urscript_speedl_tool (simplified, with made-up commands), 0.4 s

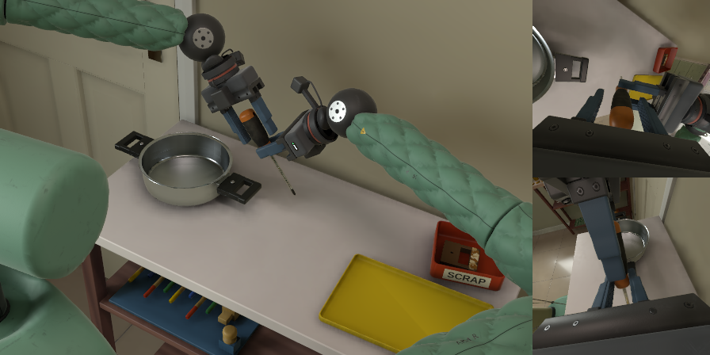R 36 798 1092, -68 64 36, 47 0 88, 25. L 15 771 1104, 53 80 -30, 70 -61 -37, 60. Base. Camera 972, 3 62 78, 100 -4 0

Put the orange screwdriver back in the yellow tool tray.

right: speedl(in_tool([-0.044, -0.008, -0.031, 0.00, -0.14, 0.00]), a=5)
right: rq_move(255)
left: speedl(in_tool([0.001, 0.000, -0.056, 0.00, 0.00, 0.00]), a=5)
left: rq_move(116)
set_base([0.000, 0.000, 0.000])
